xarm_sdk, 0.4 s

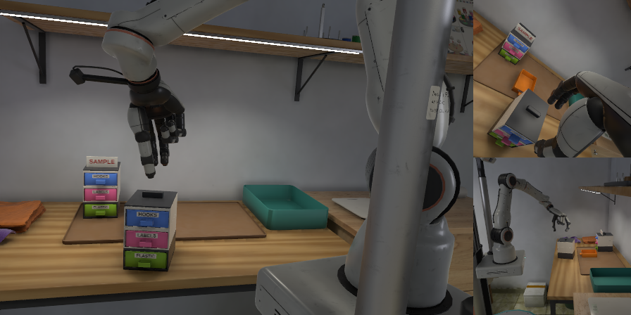R 493 298 254, -2 -17 -98, 92 -38 5, 84, tips 21 13 177, 34 118 178, 9 118 178, -14 56 93, -30 56 83. Base. Camera -335 474 421, 90 -41 -17, -40 -91 7
arm.set_servo_cartesian([493.0, 298.3, 254.0, 177.2, 9.5, 67.0])
arm.set_gripper_position(524)
arm.move_thumb(21.3, 12.9, 176.9)
arm.move_index(33.8, 117.9, 178.3)
arm.move_middle(8.9, 118.5, 178.3)
arm.move_ring(-13.8, 56.4, 92.9)
arm.move_little(-30.3, 56.2, 82.6)
base.move(0.0, 0.0, 0.0)

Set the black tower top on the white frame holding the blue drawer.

arm.set_servo_cartesian([467.1, 302.7, 273.7, 177.7, 10.0, 67.0])
arm.set_gripper_position(562)
arm.move_thumb(21.3, 9.9, 176.9)
arm.move_index(33.9, 121.4, 178.3)
arm.move_middle(8.8, 122.0, 178.3)
arm.move_ring(-13.9, 56.5, 93.0)
arm.move_little(-30.2, 55.1, 85.0)
